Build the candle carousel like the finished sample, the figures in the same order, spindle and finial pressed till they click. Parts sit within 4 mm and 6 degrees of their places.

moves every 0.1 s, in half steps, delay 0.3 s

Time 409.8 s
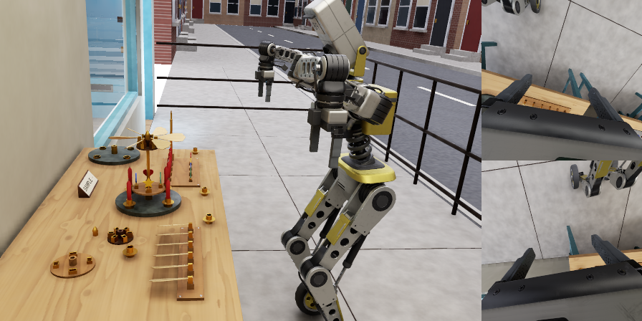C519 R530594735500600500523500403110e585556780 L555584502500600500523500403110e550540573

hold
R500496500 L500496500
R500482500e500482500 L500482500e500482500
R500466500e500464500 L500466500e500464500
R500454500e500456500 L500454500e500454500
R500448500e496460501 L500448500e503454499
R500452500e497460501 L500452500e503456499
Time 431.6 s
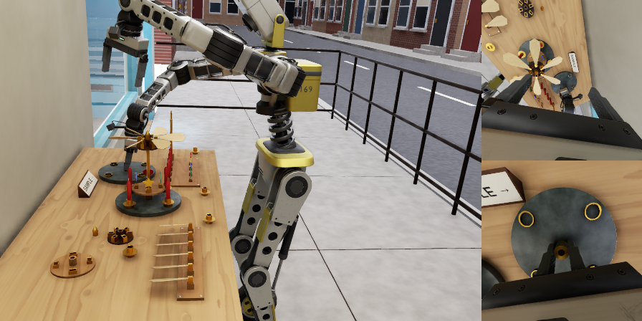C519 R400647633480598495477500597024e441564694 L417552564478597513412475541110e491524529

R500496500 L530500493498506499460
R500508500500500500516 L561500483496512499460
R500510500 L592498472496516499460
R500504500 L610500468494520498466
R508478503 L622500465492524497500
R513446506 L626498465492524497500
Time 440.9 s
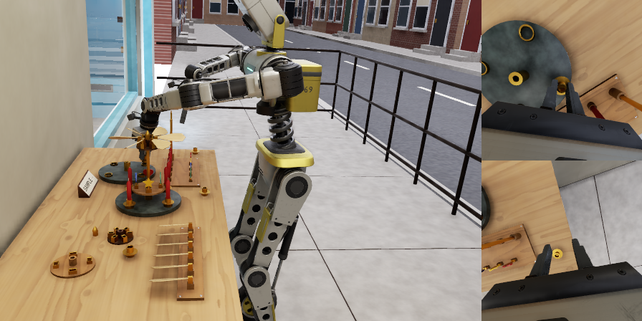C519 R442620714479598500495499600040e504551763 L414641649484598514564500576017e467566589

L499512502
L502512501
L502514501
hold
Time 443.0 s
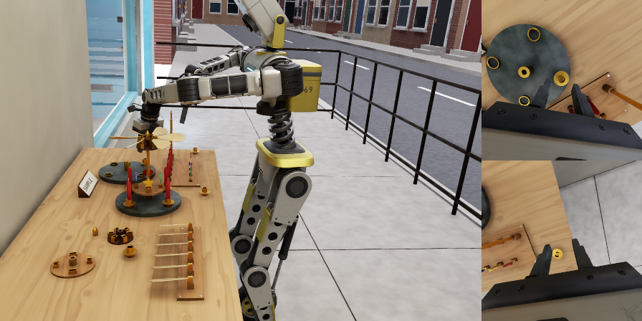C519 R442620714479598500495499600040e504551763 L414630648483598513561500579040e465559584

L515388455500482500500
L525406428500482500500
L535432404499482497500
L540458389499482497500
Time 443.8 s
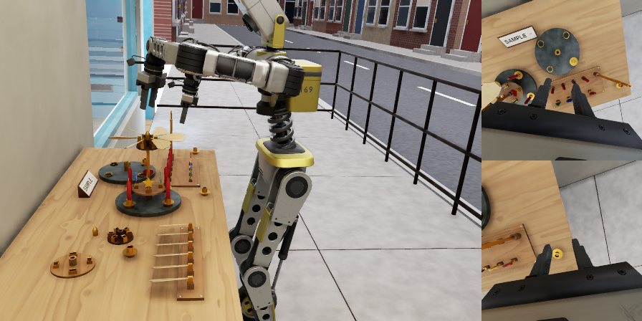C519 R442620714479598499495500600040e504551763 L422586627480598509540500592040e469534560

L545504376501486498500
L545504376501486498500
L546504376498486499500
L550502380498486499500e599512428
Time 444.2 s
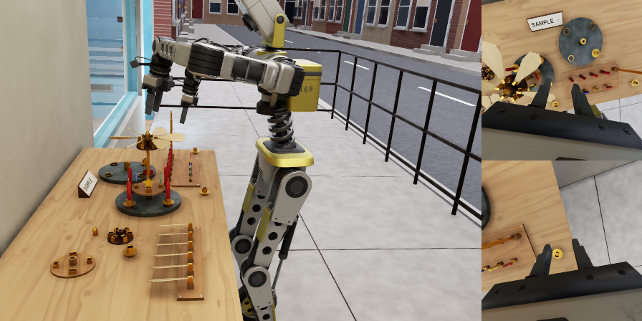C519 R442620714479598499495500600040e504551763 L432585601479598507530500595040e481533536

L553502381499486497500e607514435
L559502383501486498500e611516447
L564502387500486500500
L567500390498486499500
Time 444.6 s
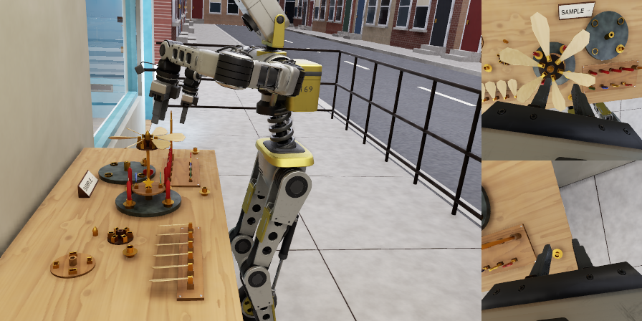C519 R442620714479598499495500600040e504551763 L442585574479598505520500598040e501536518

L570500393498486499500
L575500397500486500500
L581500399501484498500
L583500399499486497500
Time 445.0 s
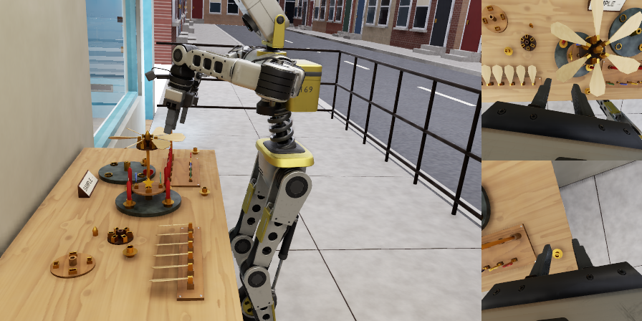C519 R442620714479598500495500600040e504551763 L455586549479598502509500600040e526541508

L582500401498486499500
L584500402500486500500
L585500400500486500500e585532531
L585502400499486497500e572534531
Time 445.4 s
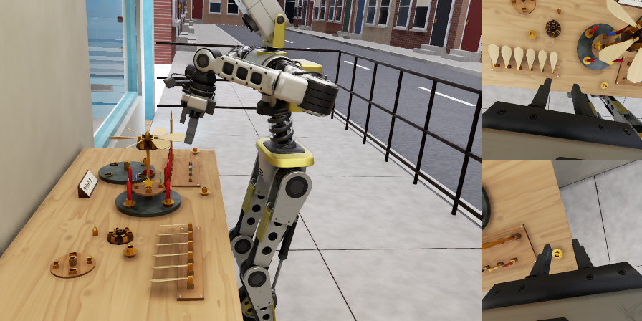C519 R442620714479598500495500600040e504551763 L472585527479598500499499600040e552548508

R506508496500500500496 L584506402499484497500e559528531
R518526489 L584510402498484499500e549518529
R536546483 L578524406500484500500e543514527
R550566477 L574546413500482500500e539516528
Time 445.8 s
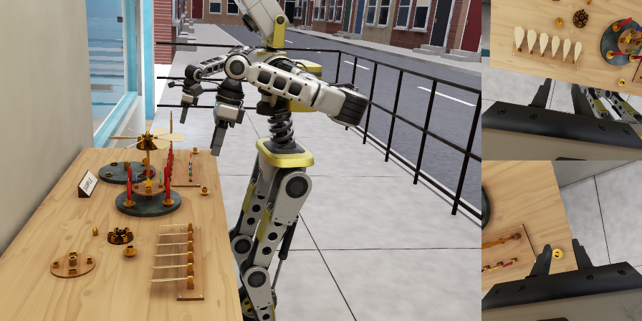C519 R442620714479598500495499600040e504551763 L491586506479598498488499599040e571554514

R558574473 L557574433498482499500e528512522
R558574473 L529598464498484499500e523508519
R544566477 L511600487498488499500e511508510
R522552486 L501578496498490499500e506508506
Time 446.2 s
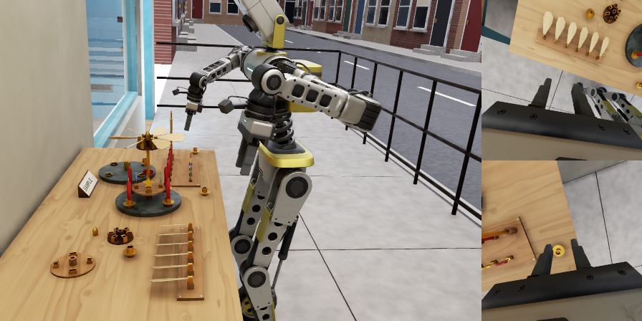C519 R448629711479598500495499600036e503551763 L508591486479598496476499597040e581558520

R506534494 L500548500
R503516499 L499518502500498500500
hold
hold
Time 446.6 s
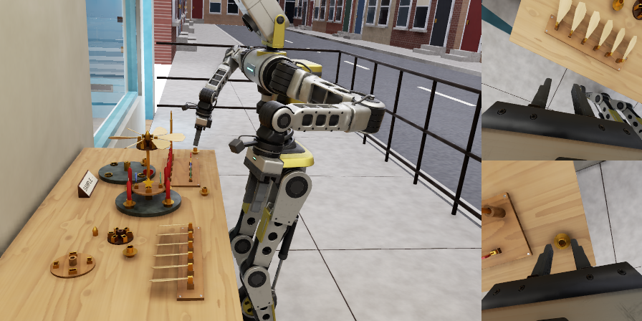C519 R458643706479598500495499600036e496552762 L512611481480598493467500594040e584560523

hold
hold
R495514502
R492526504498498499500
R496522501
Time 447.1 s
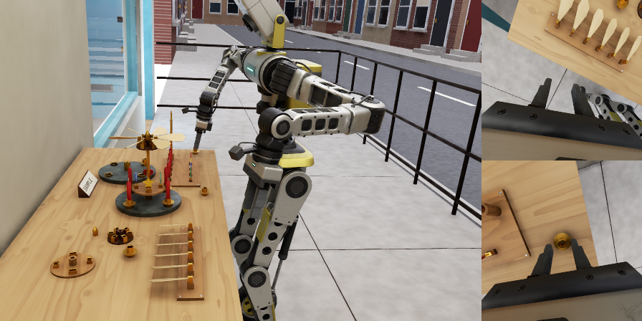C519 R458645706479598499495500600036e494552761 L512613481480598493466500594040e584560523

R498508499500500500475
hold
L500502500
hold
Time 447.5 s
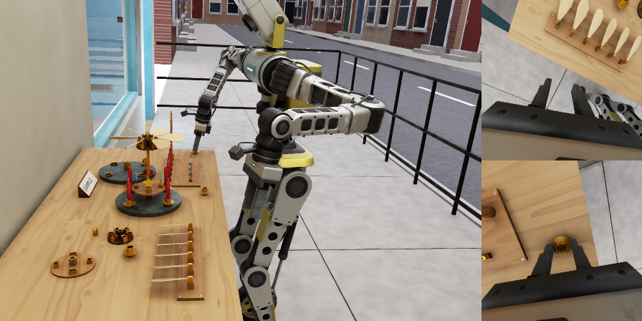C519 R457649706479598499495500600036e492553760 L512613481480598493466500594040e584560523

R498494499
R490474499500500500493
R473456499500500500504
R434464496
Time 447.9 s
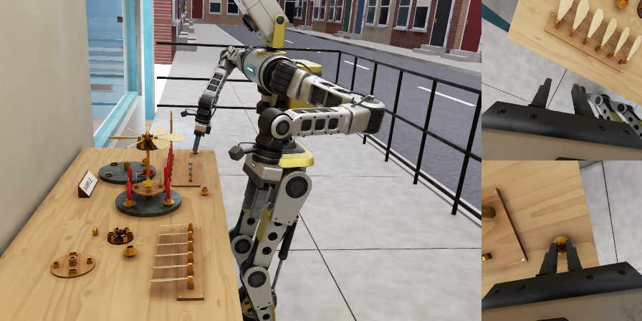C519 R457649706479598499495500600017e491553760 L512613481480598493466500594040e584560523

R393482493
R370494490 L498500499
R367494488
R370494479
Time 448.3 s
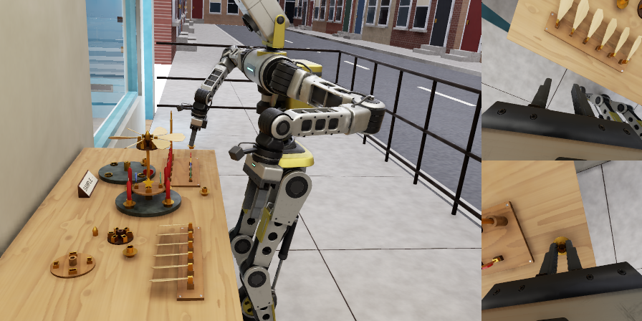C519 R450642706479598499495500600017e492552760 L512613481480598493466500594040e584560523

R374492466
R387492442
R400490422
R422490401
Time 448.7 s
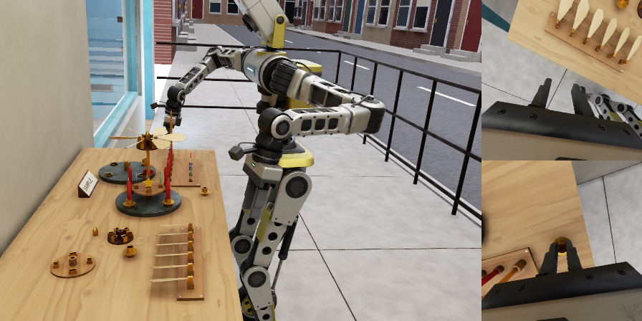C519 R422641702480598499495500600017e473553752 L512613481480598493466500594040e584560523

R442490385
R462490377
R474490373
R477488374e456502399
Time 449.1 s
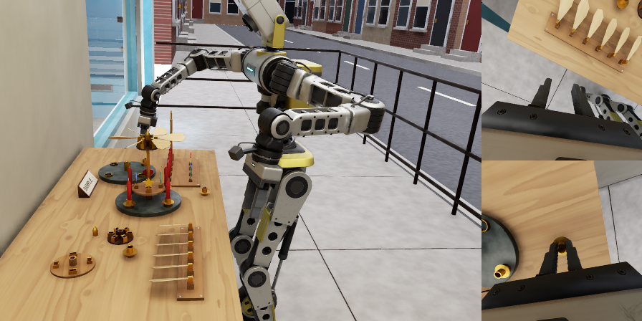C519 R400639686480598499495500600017e455555735 L512613481480598493466500594040e584560523

R479492383
R485506415
R494520449
R496516480
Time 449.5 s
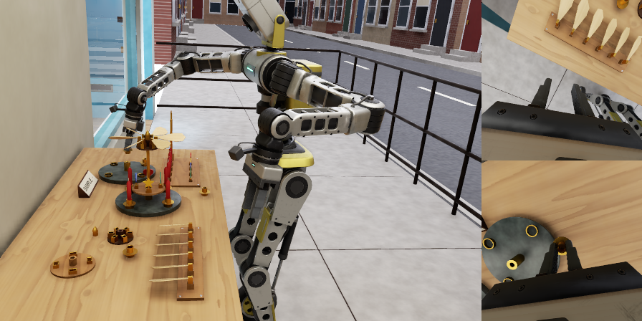C519 R393637659480598499495500600017e444557714 L512613481480598493466500594040e584560523

hold
hold
hold
hold
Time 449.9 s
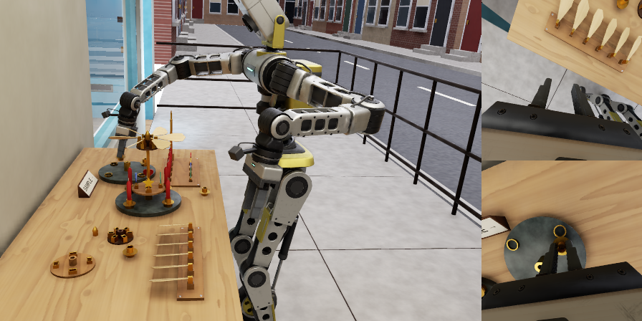C519 R391640646479598499495500600017e441559701 L512613481480598493466500594040e584560523

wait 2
R481504500
R463510498
R467514497
R482516498
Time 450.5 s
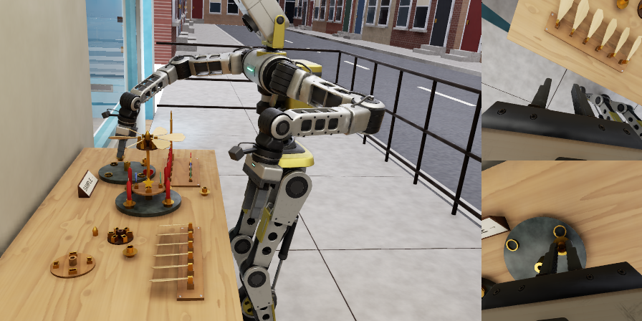C519 R390640646479598499495500600017e441559702 L512613481480598493466500594040e584560523

R494516500
R498514499
R500510500
hold
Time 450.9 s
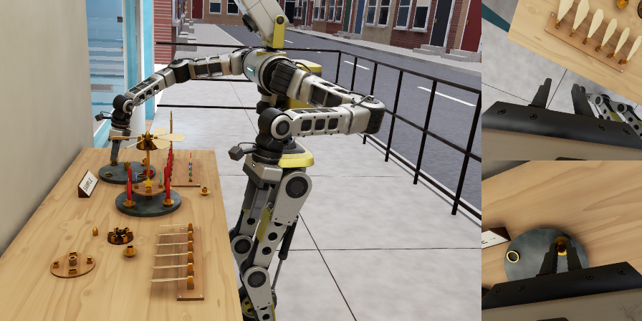C519 R384643646479598499495500600017e441562696 L512613481480598493466500594040e584560523

hold
R500500500500500500511
hold
hold
hold
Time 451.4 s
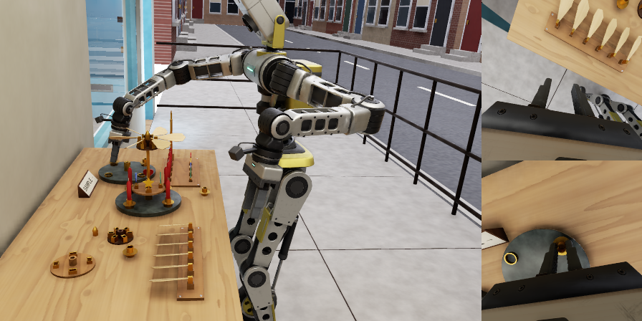C519 R384645646479598499495500600017e441564696 L512613481480598493466500594040e584560523

R500496500
R504474499500498500500
R508446501500492500508
R513418498500480500500
R523406495500468500500
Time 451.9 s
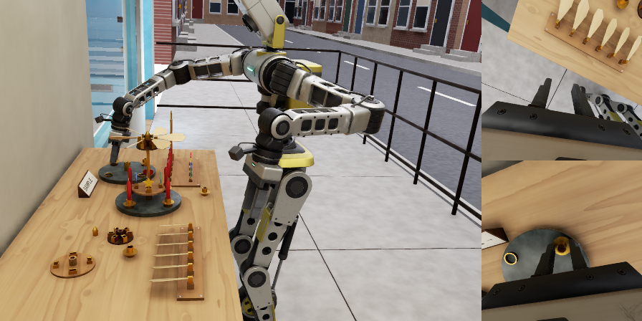C519 R384645646479598499495500600028e441563696 L512613481480598493466500594040e584560523

R556422490500458500500
R592450483500454500500
R613474479501456498500e510472544
R620488477501460498500
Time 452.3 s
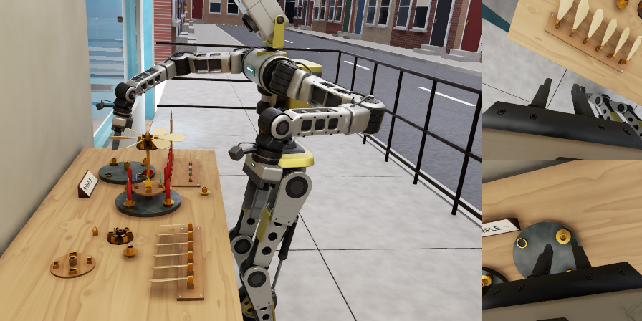C519 R387629645479598496481500598036e441555703 L512613481480598493466500594040e584560523

R621498474501462498500
R620502469500460500500
R617502460500460500500
R614502450501460498500e490496467
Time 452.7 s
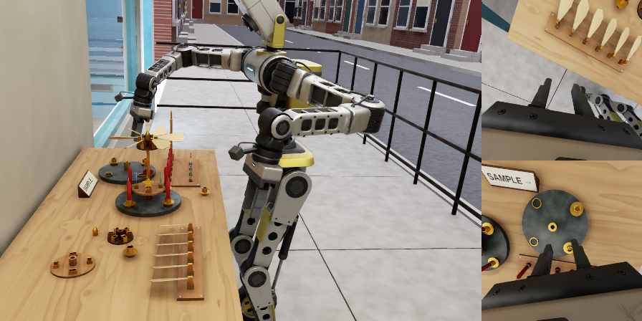C519 R410621641481598490450500587036e443548713 L512613481480598493466500594040e584560523

R609502440501460498500
R603500434501462498500
R597500425501462498500
R592500417500462500500
